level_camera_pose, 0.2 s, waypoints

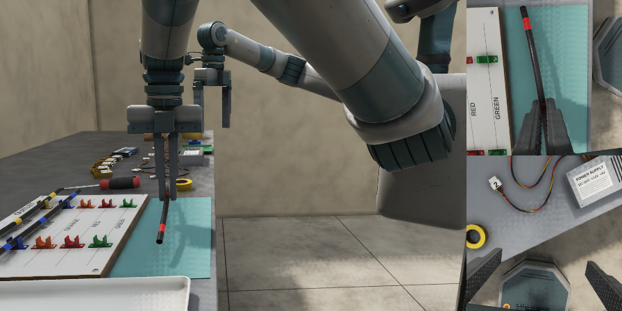R -58 114 996, 0 100 0, 51 0 86, 128. L -124 198 607, 0 100 0, 99 0 16, 9. Camera 263, 0 20 98, 100 0 0
R485528499500600500551500586128 L469549402500600500599500516009

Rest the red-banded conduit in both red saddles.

R485529499 L452547399500600500599500511000
